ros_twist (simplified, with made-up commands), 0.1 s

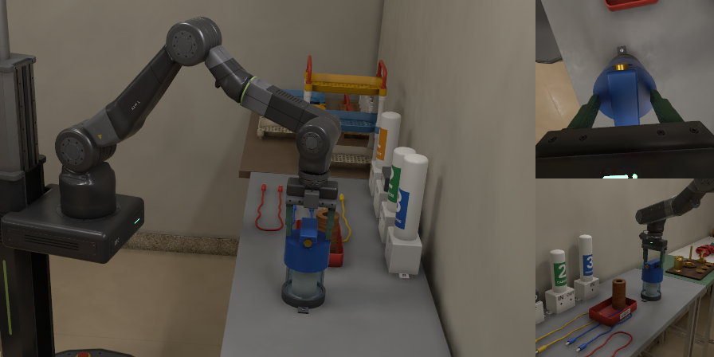R 679 -157 1010, 0 0 -100, 99 14 0, 78. Camera 899 -1628 1743, -20 90 -38, 97 24 6

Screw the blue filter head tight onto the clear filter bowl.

twist: {linear: {x: -0.003, y: -0.001, z: 0.026}, angular: {x: 0.00, y: 0.00, z: 0.00}}
gripper: {position: 0.080}
